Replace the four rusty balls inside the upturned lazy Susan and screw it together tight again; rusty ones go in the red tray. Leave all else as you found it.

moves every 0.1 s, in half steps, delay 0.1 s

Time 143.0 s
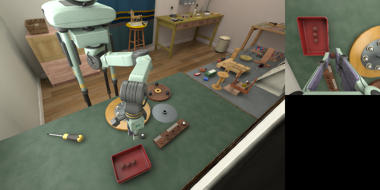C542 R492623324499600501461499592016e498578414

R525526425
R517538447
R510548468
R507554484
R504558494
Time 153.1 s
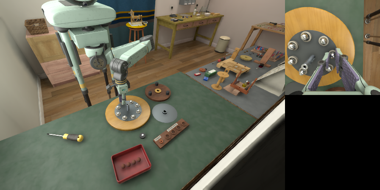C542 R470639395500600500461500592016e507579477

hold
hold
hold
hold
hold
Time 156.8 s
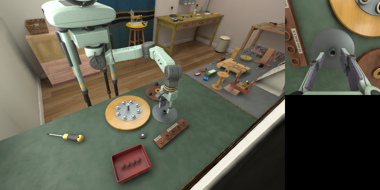C542 R535639381500600500447500585047e510587467

R500532500
R500520500
R500510500
hold
hold
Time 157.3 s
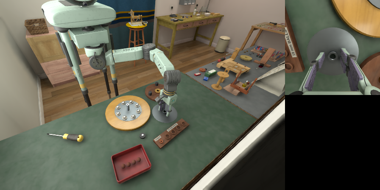C542 R535645381500600500447500585047e511590468

hold
R500498500502500499460
R500498500502500499460
R500500500500500500460
R500502500500500500460
R500500500500500500464
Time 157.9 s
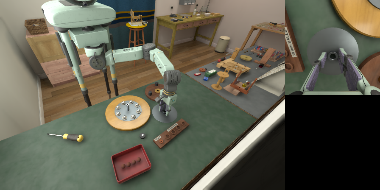C542 R535645381500600500447500585032e511590467

hold
hold
hold
hold
hold
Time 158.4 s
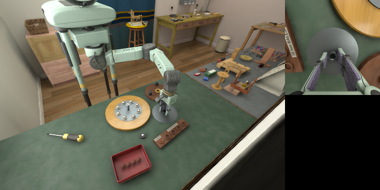C542 R535645381500600500447500585028e511590467

R500490500
R500474500
R500450500
R500426500
R494420500
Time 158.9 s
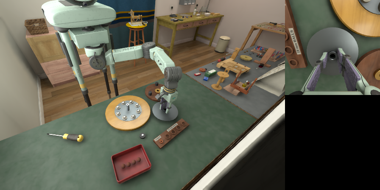C542 R535638381500600500447500585028e510587467

R483434501
R463454500
R439468499
R416482500
R400490500
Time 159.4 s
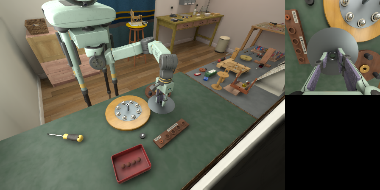C542 R525625381500600500447500585028e509579468

R390496500
R388498501
R390500502
R394498500
R407500499
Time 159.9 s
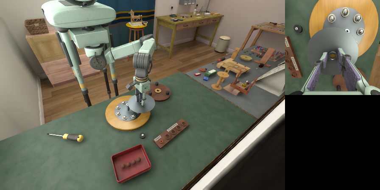C542 R496624381501600500447500585028e507576470

R420502500
R440506501
R461508499
R478506498
hold
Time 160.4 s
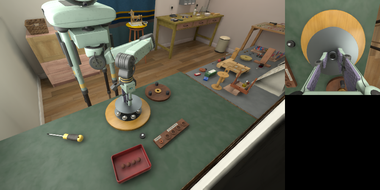C542 R479626381500600500447500585028e507573466

hold
R500498500
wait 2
R498502501
R497506499502500499500
R497508499
R500506500
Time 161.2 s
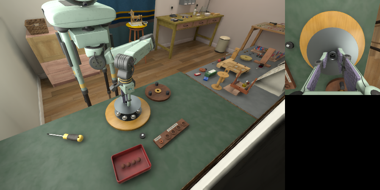C542 R478627381500600501447499585028e507574466

R501508502
R500512500
R500516500
R500518500
R500520500
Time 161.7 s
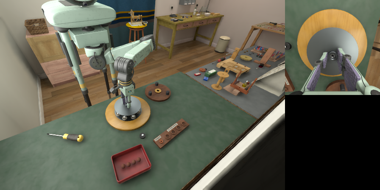C542 R478631381500600501447499585028e508575465

R500520500
R498516501
R498510501
R500504500
R500502500500500500500
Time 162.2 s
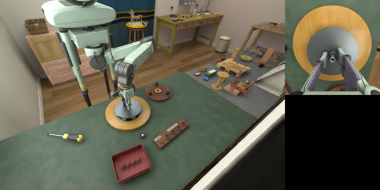C542 R478636381501600501447500585028e508577465

hold
hold
R500504500502500499519
hold
hold
R500502500500500500500
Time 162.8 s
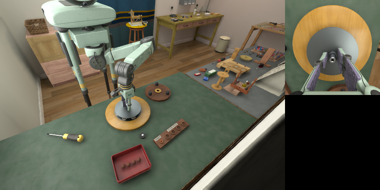C542 R478636381501600501447499585032e508577465

hold
hold
R500492500
R500476500
R503458501500492500500
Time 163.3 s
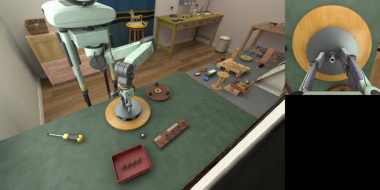C542 R478636381500600501447499585047e508577465

R504444505500480500500
R511446515500466500500
R520458528500456500500
R532474541500448500500
R538486551502442499500
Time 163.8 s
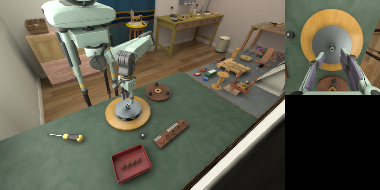C542 R480623384500600501429500570047e505570470

R540494555502438499500
R543498556500436500500e485514564
R543500556500438500500e487520562
R543502556500440500500
R543500556502438499500
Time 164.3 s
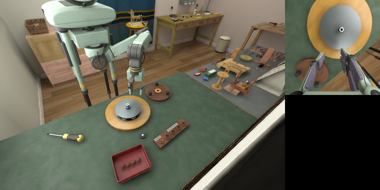C542 R491621399500600501402500521047e500570488

R543500556502436499500
R543500556500438500500
R543500558500438500500
R541500557502438499500
R543500556502438499500e478518541
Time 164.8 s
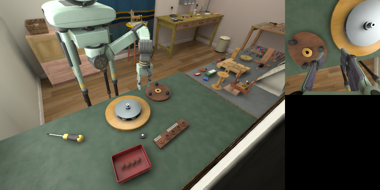C542 R503621414499600501407500463047e491567503

R543500556499438498500e482528540
R543502556500438500500
R543502556502438499500
R542506554502438499500
R542512554499438498500
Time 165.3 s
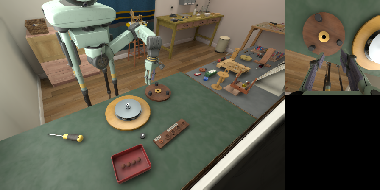C542 R514621429499600501443500418048e484569513

R539522553499438498500
R535530548500440500500e482514525
R530536542500444500500e496536521
R524536531502456499500e499534518
R515528522502478499500
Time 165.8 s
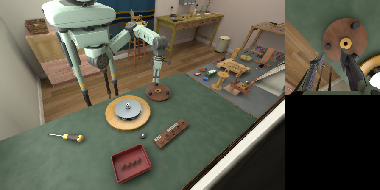C542 R524628443499600500497500400047e479572520

R509516511
R504506505499500498500
hold
R500500500500500500500
hold
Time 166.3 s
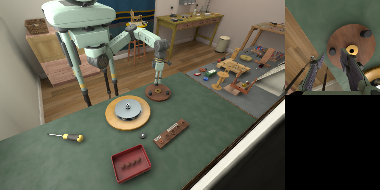C542 R527632446500600500507500400047e478575522

hold
hold
R500514500
R501530502
R503538501
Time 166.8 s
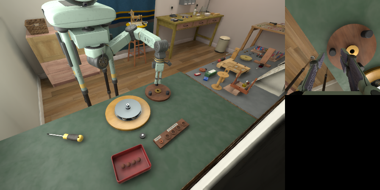C542 R527634446500600500507500400047e478575522

R502536499
R500530500
R500520500
R498512501
hold
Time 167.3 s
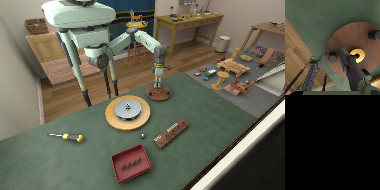C542 R527642446500600500507500400047e479579523

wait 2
R500498500500500500460
R500498500500500500460
R500500500500500500460
R500500500500500500460
R500500500500500500463
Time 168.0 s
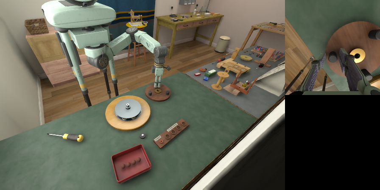C542 R527642446500600500507500400037e479579523

hold
hold
hold
hold
hold
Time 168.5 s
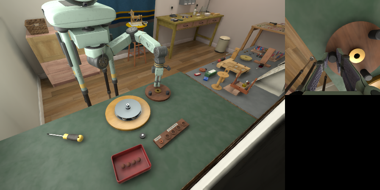C542 R527642446500600500507500400023e479579523

R500492500
R500478500
R502452499
R500428500
R499418498
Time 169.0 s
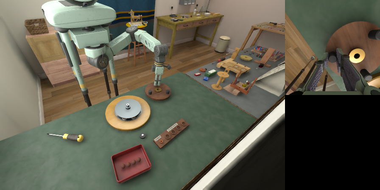C542 R527638446499600501507501400022e479576522

R496426495
R486440486
R475458476
R458472461
R442484444e511492485
